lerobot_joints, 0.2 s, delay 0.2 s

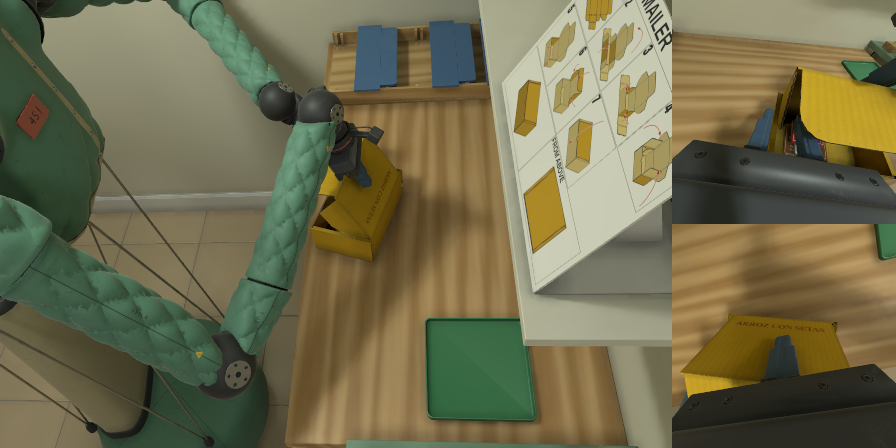R joints 31 11 -51 110 14 -110 63, 669 64 163, 33 -6 -94, -16 -99 1, 0. L joints 29 59 -66 123 -5 -38 64, 660 192 132, 78 -39 -49, -46 -89 -2, 30. Torso joints 858. Base. Camera 649 -811 1161, -4 61 -79, 99 -8 -12
{"right_j1.pos": 30.6, "right_j2.pos": 11.4, "right_j3.pos": -51.0, "right_j4.pos": 110.1, "right_j5.pos": 14.4, "right_j6.pos": -110.4, "right_j7.pos": 63.1, "right_grip.pos": 0, "left_j1.pos": 29.0, "left_j2.pos": 58.7, "left_j3.pos": -66.4, "left_j4.pos": 123.3, "left_j5.pos": -4.8, "left_j6.pos": -38.1, "left_j7.pos": 64.1, "left_grip.pos": 28, "t1.pos": 858.2, "forward.pos": 0.0, "left.pos": 0.0, "turn_left.pos": 0.0}

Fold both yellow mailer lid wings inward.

{"right_j1.pos": 30.5, "right_j2.pos": 11.4, "right_j3.pos": -51.0, "right_j4.pos": 110.1, "right_j5.pos": 14.4, "right_j6.pos": -110.4, "right_j7.pos": 63.1, "right_grip.pos": 0, "left_j1.pos": 29.0, "left_j2.pos": 58.7, "left_j3.pos": -66.4, "left_j4.pos": 123.2, "left_j5.pos": -4.7, "left_j6.pos": -38.0, "left_j7.pos": 64.1, "left_grip.pos": 0, "t1.pos": 858.2, "forward.pos": 0.1, "left.pos": 0.0, "turn_left.pos": 0.0}
